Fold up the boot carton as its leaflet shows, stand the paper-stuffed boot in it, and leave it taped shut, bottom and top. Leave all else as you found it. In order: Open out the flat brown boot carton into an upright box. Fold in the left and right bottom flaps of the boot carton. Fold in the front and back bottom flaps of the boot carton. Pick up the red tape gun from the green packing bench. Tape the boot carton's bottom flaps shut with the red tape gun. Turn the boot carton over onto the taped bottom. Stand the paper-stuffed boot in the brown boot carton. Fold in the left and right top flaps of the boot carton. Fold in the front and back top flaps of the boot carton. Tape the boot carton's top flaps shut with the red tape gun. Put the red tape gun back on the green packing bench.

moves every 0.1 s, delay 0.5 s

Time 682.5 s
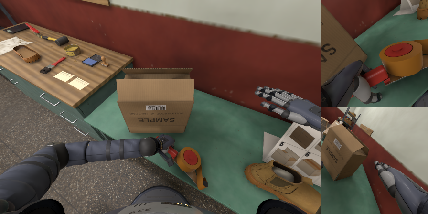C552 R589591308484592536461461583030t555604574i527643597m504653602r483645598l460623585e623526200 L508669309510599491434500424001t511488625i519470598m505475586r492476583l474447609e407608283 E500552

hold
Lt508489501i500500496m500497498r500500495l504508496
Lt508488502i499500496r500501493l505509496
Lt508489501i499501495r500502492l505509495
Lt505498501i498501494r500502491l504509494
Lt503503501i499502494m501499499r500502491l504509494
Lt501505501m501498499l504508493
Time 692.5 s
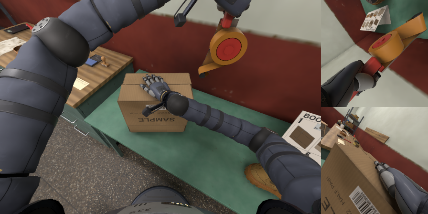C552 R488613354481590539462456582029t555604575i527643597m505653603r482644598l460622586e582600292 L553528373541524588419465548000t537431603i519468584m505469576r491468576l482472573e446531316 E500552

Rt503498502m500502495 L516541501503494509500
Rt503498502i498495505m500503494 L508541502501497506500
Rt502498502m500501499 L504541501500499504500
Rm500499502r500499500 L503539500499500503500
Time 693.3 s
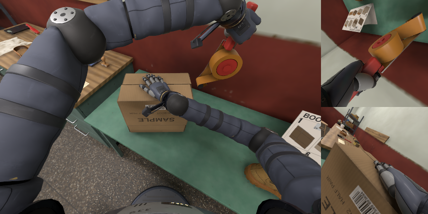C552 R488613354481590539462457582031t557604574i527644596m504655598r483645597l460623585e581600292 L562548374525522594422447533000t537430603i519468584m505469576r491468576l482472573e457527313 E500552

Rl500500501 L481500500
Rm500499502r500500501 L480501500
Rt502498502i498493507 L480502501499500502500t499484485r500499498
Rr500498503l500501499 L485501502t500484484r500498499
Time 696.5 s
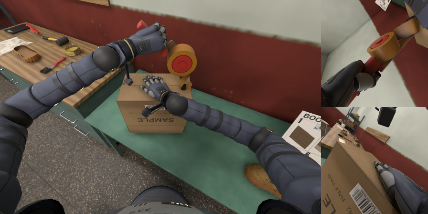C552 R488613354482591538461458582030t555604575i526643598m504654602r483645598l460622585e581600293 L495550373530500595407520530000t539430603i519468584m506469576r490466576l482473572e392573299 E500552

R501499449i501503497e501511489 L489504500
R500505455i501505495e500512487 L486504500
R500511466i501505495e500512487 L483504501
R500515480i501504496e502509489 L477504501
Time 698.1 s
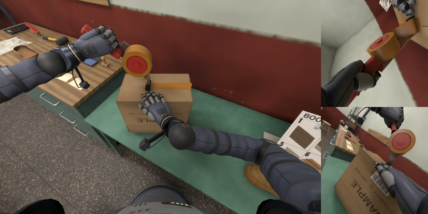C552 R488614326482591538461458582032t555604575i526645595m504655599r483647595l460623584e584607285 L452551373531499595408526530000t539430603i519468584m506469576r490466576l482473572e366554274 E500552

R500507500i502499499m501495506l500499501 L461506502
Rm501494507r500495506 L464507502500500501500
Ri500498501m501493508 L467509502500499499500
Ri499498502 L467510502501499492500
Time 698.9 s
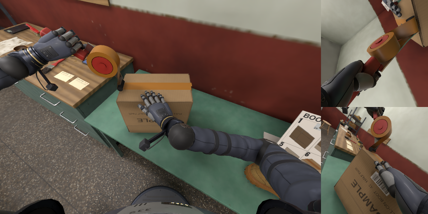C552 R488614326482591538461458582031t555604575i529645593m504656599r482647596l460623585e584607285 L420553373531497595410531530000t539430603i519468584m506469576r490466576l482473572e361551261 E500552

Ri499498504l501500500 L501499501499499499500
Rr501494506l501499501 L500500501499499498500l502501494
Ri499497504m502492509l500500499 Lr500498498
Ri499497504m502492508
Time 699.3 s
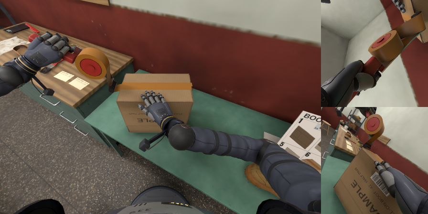C552 R488614326482590539461457582030t555604575i528644594m504655600r482646596l460623585e584607284 L410556373530492595415543530000t540430603i519469584m505469576r490464577l482472573e361553259 E500552

Ri498497503r501494506
Ri498498503m502493507r501494506l500501498
Rm502492508r501495506
Rl500501497 L501499500
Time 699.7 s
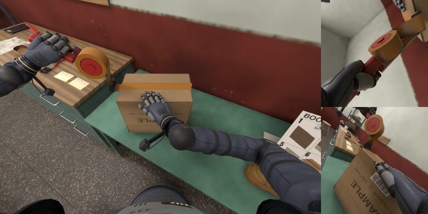C552 R488614326482590539461457582030t555604575i527644596m504654601r482645597l460622587e584607284 L410556373529492595415543530000t540430603i519469584m505469576r490463577l482471573e360553259 E500552

Ri499498502l500502497 L501499500499500498500
Ri499498503
Rl500502496
Ri499498502r500495505l499502495
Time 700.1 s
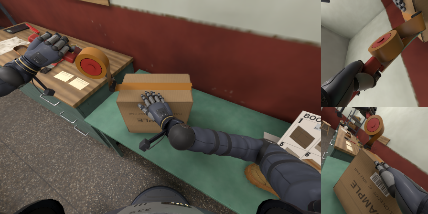C552 R488614326482590539461457581030t555604575i527644597m504653602r482644598l460621587e584607284 L410556373529492595415543530000t540430603i519469584m505469576r490462578l482471573e360553259 E500552

Ri499496504l499503494 L498505501500500496500
Rl499503494 L493514501500500491500
Ri499498502l500502497 L489520500499500488500
Ri499498502r501496505l500501499 L488522500499500487500
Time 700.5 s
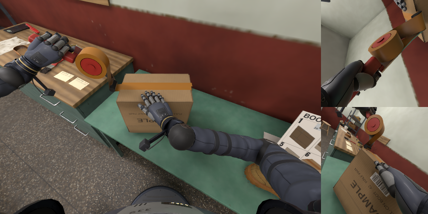C552 R488614326482590539461457581030t555604575i527644597m504653602r482645598l461622587e584607284 L410556373529492595415544530000t540430603i519469584m505469576r490462578l482471573e360553259 E500552

L488522500500499486500
L488522501500499486500
Rl500501499 L488522501500499486500
Rr500495505 L489522500500499486500e505510509
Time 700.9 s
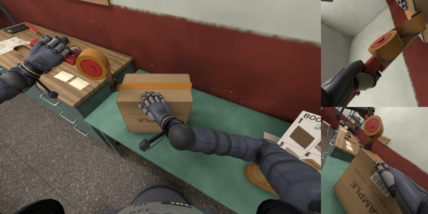C552 R488614326482590539461457581030t555604575i527644597m504653602r482645598l460623585e584607284 L408559373528489595419550530000t540430603i519469584m505469576r490462578l482471573e361555260 E500552

L489522500499499487500
Ri500497503 L490521501499499487500
Rr500495504 L496518501499499489500
L504510501
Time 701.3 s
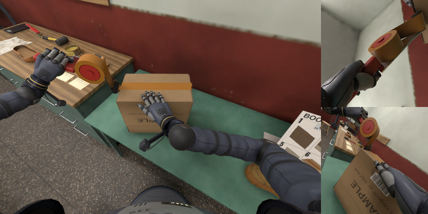C552 R488614326482590539461457582030t555604575i526644596m504654601r483645598l460624584e584607284 L402569373525483595429564530000t540430603i519469584m505469576r490462578l482471573e362560263 E500552

Ri499497504 L509501501
Ri499496504r500497504 L510493500
Ri500497504 L509494500499500498500
L507504500
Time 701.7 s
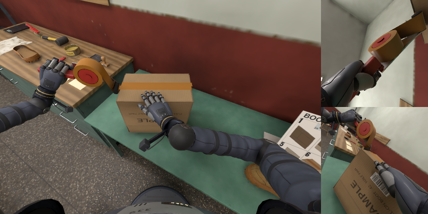C552 R488614326482590539461457582030t555604575i527644596m504654601r482645597l460624584e584607284 L398578372521479596442576529000t540430603i519469584m505469576r490462578l482471573e365565267 E500552

Rr501496505 L506513501r500499498
L506516501r500498498
L505516501
Ri500497503m502492509 L505516501r500498498
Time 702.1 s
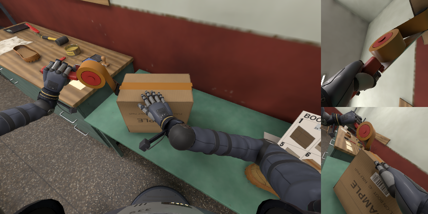C552 R488614326482590539462457582030t555604575i526643596m504654602r482645597l460624584e584607284 L400578372520479596443576529000t539430602i519469584m505469576r490462578l482471574e366567267 E500552

L509504501499499503500t498485486
Rm502491509 L517483501499499515500
Ri500496504m502492508 L522465501499499524500
Rr501496504 L522459500499500527500
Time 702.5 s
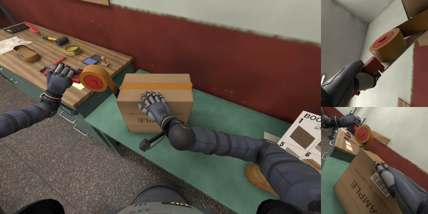C552 R488614326482590539462457582030t555604575i526644597m504654602r482645598l460624584e584607284 L401583372521479596442576529000t539430601i519469584m505469576r490460579l482471574e367568269 E500552

Rm502491509 L520459500499500527500
L518456500498500525500
L516452500498500523500
Re499500500 L515447500499500522500r500498498e496475492
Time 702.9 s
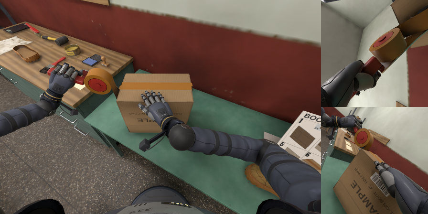C552 R488614326482590539462457582030t555604575i527644597m504654602r482645598l460624584e584607284 L405581372524482595431566529000t539429601i519469584m505469576r490459579l482471574e366567268 E500552

Rr500496504 L515446501499500518500e500476497
L516446501499500513500
Rm501491509 L518448501499500509500r499498498
Ri499496504 L520449501499500505500
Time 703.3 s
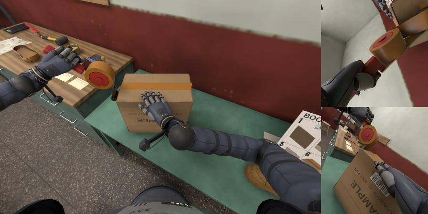C552 R488613326482590539461457582030t555604575i527643597m505653602r483645598l460624584e584607284 L414564372528493596410534529000t539429601i519469584m505469576r490459579l482471574e361555261 E500552

Rr500496505 L520449501498500503500r500498498
Ri499496505 L520449501498500502500
L516460500499500502500
L508481500
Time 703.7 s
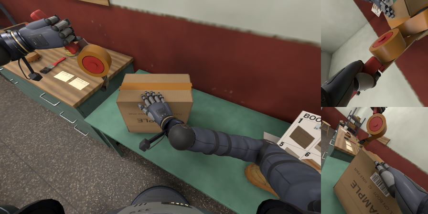C552 R488614326482590539462457582030t555604575i527643597m505653602r483645597l460624584e584607284 L421542373529500596405510529000t539429601i519469584m505469576r490459579l482471574e360546259 E500552

Rr500496504
hold
Ri500496504
hold
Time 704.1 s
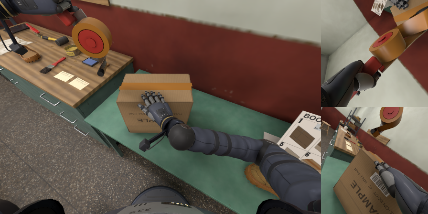C552 R488614326482590539462457582030t555604575i527643597m504653602r482645598l460624584e584607284 L429520373529502596404504529000t539429601i519469584m505469576r490458579l482471574e362538263 E500552

R501506500
R503490500495500499500 L500500502499499498500
R507474500495501502500m501492508 L500503503498498496500
R520470503496504509500i499500500r499500500e517490500 L500509508494496490500
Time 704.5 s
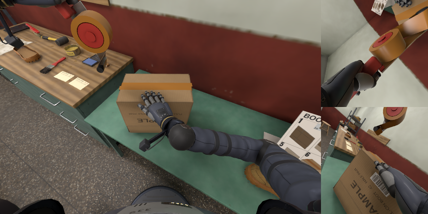C552 R488614326482590539461457581029t555604575i526643597m504653602r482644598l460624584e584607284 L430518372529503596404503529000t539429601i519469584m505469576r490457579l482471574e363535265 E500552

R535475504497507517500i500503497m499505496r500503497e539492481 L500516512490493484500
R545483505497509523500m499507493r500503496e552494463 L500523516487490479500
R547489505496510525500i500502497m499506493r500502497e553492453 L499527518486488476500
R542493506496510523500i500501499e545490454 L496530517486488477500
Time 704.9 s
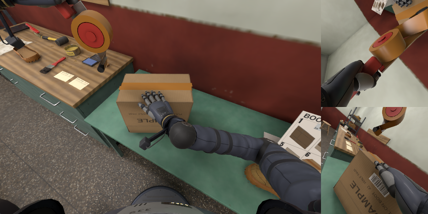C552 R489610326481591537462459583025t555604575i527640600m506647608r483642601l460624584e584606285 L430518373528502596404505528000t539429601i519469584m505469576r490457579l482471574e363535264 E500552

R534495506496509521500e535489459 L493532516486488478500
R529496505496508519500 L491534514486489479500
R527497504496508518500 L491535513486488480500
R526499504495508518500 L492537512486488480500
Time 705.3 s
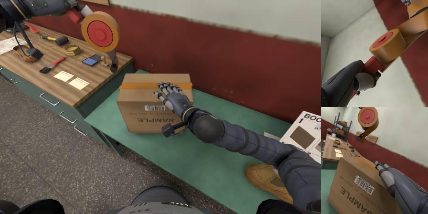C552 R503600328462585536483455588028t555604575i527643598m505651605r482644598l460624584e597603278 L429527379519511598406531514000t539429601i519469584m505469576r490457579l482471574e363539266 E500552

R524501505494508518500 L492539511486487480500e509547506
R521502505494507517500 L490542509485486480500e512549505
R518503505494506516500 L488545508484486481500e512543502
R516504505494506515500 L487547506484485481500e512536501
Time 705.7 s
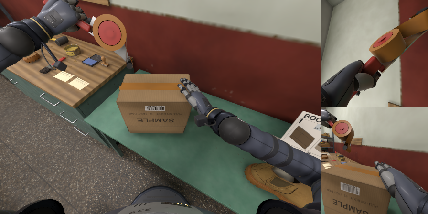C552 R517598330442572537508459591029t555604575i527643597m505653602r482644597l460624584e613598260 L426542386508527596420559490000t539429601i519469584m505469576r490457579l482471574e364549268 E500552

R514506505493506515500 L488549504483484481500e512531500
R511507505493505515500 L490549501483484482500e512528500
R508508505493503515500 L490549498483485483500e511524499
R506509505493503514500 L490551495483485483500e510521498
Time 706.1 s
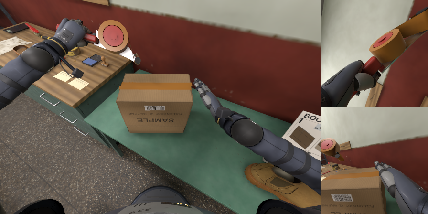C552 R526598332429559539527472592029t555604575i527643597m505653602r482644597l460624584e619595248 L421561390500547588443573461000t539429601i519469584m505469576r490457579l482471573e367568271 E500552

R503510504494502513500 L490551493483484484500e510518498
R501511504494501512500 L491551490483484485500e509516499
R499511504494501512500 L492550488482485486500e508514499
R498512504494501512500 L492550486482485487500e508513498
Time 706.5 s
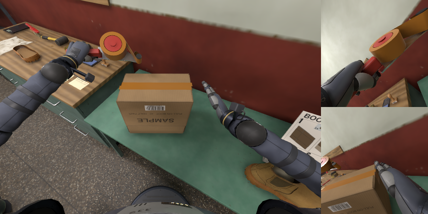C552 R531600335420545539538488592029t555604575i527643597m505653602r482644597l460624584e620595241 L416584391496568573474570433000t539429601i519469584m505469576r490457579l482472573e372581271 E500552

R497513505494500512500 L492549484482485487500e508512498
R494515505494499512500 L493550479481484487500e507511497
R492516505495498512500 L494551475480483488500e506511497
R491516504495498511500 L495550474481485490500e507511496
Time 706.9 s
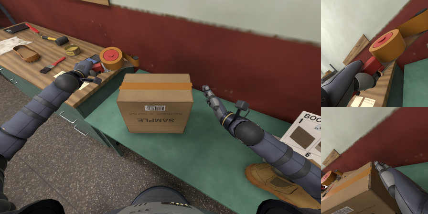C552 R532604337413533537541505591029t555604575i527643597m505653602r482644597l460624584e619597239 L412608387499585552506552415000t539429601i519469584m505469576r490457579l482472573e377589270 E500552

R491515503496498510500 L496548476484487491500e507511496
R493510502498498507500 L498545483489491493500e508511496
R497505500499499503500 L499543491495496497500e509513496
R500501500 L500539497r500498498e510513496
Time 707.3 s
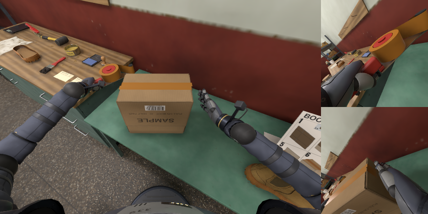C552 R530609339408520534538520590029t555604575i527643597m505653602r482644597l460624584e616601238 L409631378506596527534523409000t539429601i519469584m505469576r490457579l482472573e380595269 E500552

L500535499e510511497
L500528499r499497498e508509498
L500521499e506507498
L500511500e504504498
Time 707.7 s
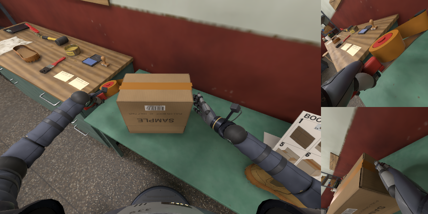C552 R526614340405509531532529590029t555604575i527643597m505653602r482644597l460624584e613604240 L407652369514599507550499413000t539429601i519469584m505469576r490457579l482472573e384600268 E500552

Le501501498
hold
hold
L500498500502499499500
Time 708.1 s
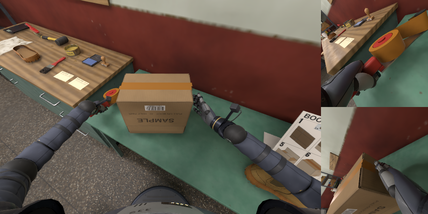C552 R526614340405510531532529590029t555604575i527643597m505653602r482644597l460624584e613604240 L407667369513599506550498413000t539429601i519469584m505469576r490456579l482472573e388605268 E500552

hold
R500499499 L501498500502500499500
R501499498 L500498499
L500498499502500500500
hold
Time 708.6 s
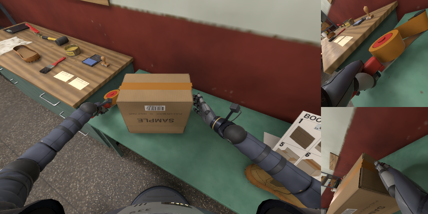C552 R526615340405510531532529590029t555604575i527643597m505653602r482644597l460624584e613604240 L407669369513599506550499413000t539430602i519469584m505469576r489455580l482472573e389606268 E500552

hold
L500500500500500500500t499486487r500500498l501500496
Lt500494495i500500499m500500498r500500499l501500498
L500498500t500501500i500499500m500499500r500499500l499500500
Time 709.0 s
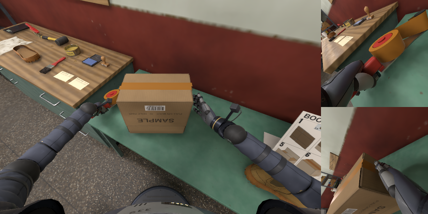C552 R526615340405510531532529590029t555604575i527643597m505653602r482644597l460624584e613604240 L407669369514599507550499413000t539430602i519469584m505469576r489455580l482472573e389606268 E500552

Li500499501m500499501r500499500l499499501
Lt500501500i500498502m500498501r500498501l499499501
Lt501501500m500497501l499499501
Lt497521512i501488521m500489520r498491520l495484521
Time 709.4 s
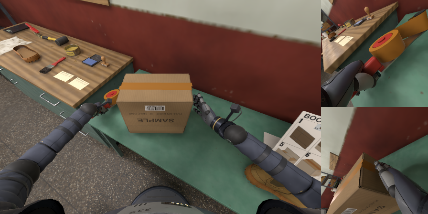C552 R527614340405510531532529590029t555604575i527643597m505653602r482644597l460624584e613604240 L407669369513599507550499414000t539430602i519469584m505469576r489455580l482472573e390606268 E500552

Lt489548519i503461538m500465539r498475534l493458535
Lt477564515i500441535m499452539r498472531l493447530
Lt480555506i499453517m499458524r500476517l496459512
Lt486521501i502473502m499474508r501483507l500478499
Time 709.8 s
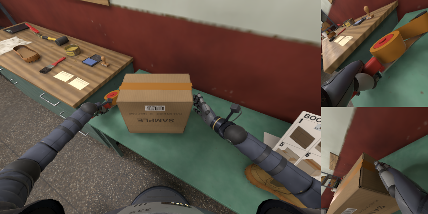C552 R527614340405510531532529590029t555604575i527643597m505653602r482644597l460624584e613604240 L407669369513599506550499414000t539434604i519468584m505468578r489453581l481471575e390606268 E500552

Lt496500500i501497499m500487503r501490503l500491498
Lt499492501i501503500m500495501r500491502
Lr500494501l500496499
Lm500501500r500496501
